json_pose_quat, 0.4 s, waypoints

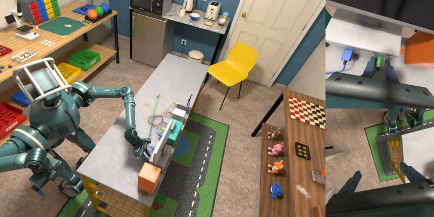R 339 -341 262, 0 0 -100, 0 100 0, 110. L 630 66 50, 58 0 -81, 1 -100 1, 28. Base. Camera 839 -524 1160, -19 67 -72, 92 37 11
{"right": {"position": [0.339, -0.341, 0.262], "rotation": [0.000, 0.000, 1.000, 0.000], "gripper": 0.110}, "left": {"position": [0.630, 0.066, 0.050], "rotation": [0.003, 0.952, 0.006, 0.307], "gripper": 0.028}, "base": [0.000, 0.000, 0.000]}

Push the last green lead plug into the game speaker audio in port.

{"right": {"position": [0.339, -0.340, 0.262]}, "left": {"position": [0.628, 0.067, 0.054], "rotation": [0.002, 0.952, 0.006, 0.307], "gripper": 0.034}}
